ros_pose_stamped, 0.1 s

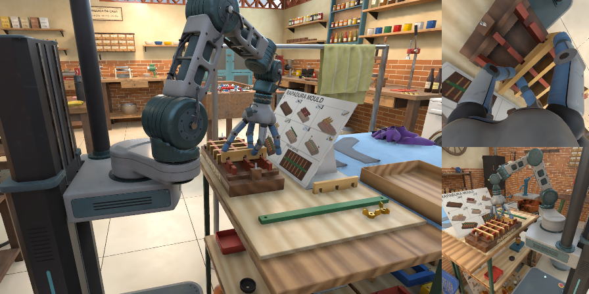R 428 81 893, -16 -1 -99, -5 100 0, 5, tips 0 -12 157, 99 0 155, 0 13 157, -98 0 156. Base. Camera 123 -736 1187, 22 92 -31, 97 -23 -1
pose: {position: {x: 0.4284, y: 0.0811, z: 0.8926}, orientation: {x: 0.023, y: -0.997, z: 0.002, w: 0.080}}
gripper: {position: 0.0051}
thumb: {thumb_x: 0.0000, thumb_y: -0.0115, thumb_z: 0.1565}
index: {index_x: 0.0985, index_y: 0.0000, index_z: 0.1553}
middle: {middle_x: 0.0000, middle_y: 0.0126, middle_z: 0.1569}
ring: {ring_x: -0.0977, ring_y: 0.0000, ring_z: 0.1557}
base: {forward: 0.0000, left: 0.0000, turn_left: 0.000}

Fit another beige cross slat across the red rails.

pose: {position: {x: 0.4283, y: 0.0809, z: 0.8842}, orientation: {x: 0.023, y: -0.997, z: 0.002, w: 0.080}}
gripper: {position: 0.0000}
thumb: {thumb_x: 0.0000, thumb_y: 0.0022, thumb_z: 0.1488}
index: {index_x: 0.0977, index_y: 0.0000, index_z: 0.1557}
middle: {middle_x: 0.0000, middle_y: -0.0081, middle_z: 0.1439}
ring: {ring_x: -0.0973, ring_y: 0.0000, ring_z: 0.1559}
base: {forward: -0.0001, left: 0.0000, turn_left: 0.000}
